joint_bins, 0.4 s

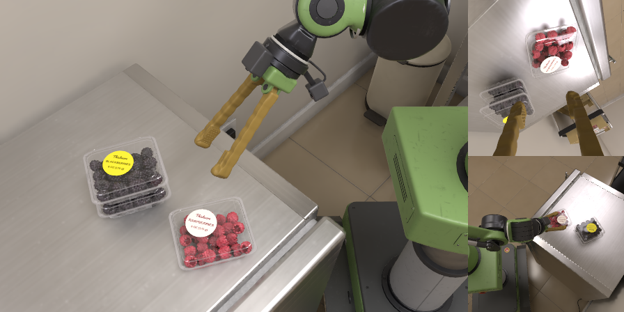R joints 94 -3 135 31 57 149, 91 -545 149, 41 -58 -71, 90 38 21, 60. Torso joints 179. Camera 517 -509 715, -60 -1 -80, 0 100 -1

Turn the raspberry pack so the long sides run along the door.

89 163 164 73 85 172 158 128
